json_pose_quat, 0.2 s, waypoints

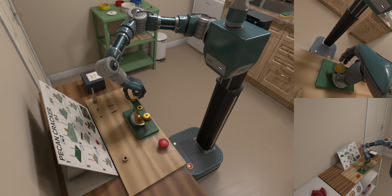R 499 -62 138, 1 2 -100, -99 15 -1, 35, tips 15 21 124, 24 71 125, 6 71 125, -10 41 63, -22 40 57. Base. Camera 728 528 746, -32 -64 -70, -90 44 2
{"arm": {"position": [0.499, -0.062, 0.138], "rotation": [0.011, -0.650, 0.760, 0.004], "gripper": 0.035, "thumb": [0.015, 0.021, 0.124], "index": [0.024, 0.071, 0.125], "middle": [0.006, 0.071, 0.125], "ring": [-0.010, 0.041, 0.063], "little": [-0.022, 0.040, 0.057]}, "base": [0.000, 0.000, 0.000]}

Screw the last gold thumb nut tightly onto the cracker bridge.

{"arm": {"position": [0.499, -0.063, 0.138], "rotation": [0.005, -0.815, 0.580, -0.001], "gripper": 0.034, "thumb": [0.014, 0.021, 0.124], "index": [0.024, 0.070, 0.125], "ring": [-0.010, 0.041, 0.064]}, "base": [0.000, 0.000, 0.001]}
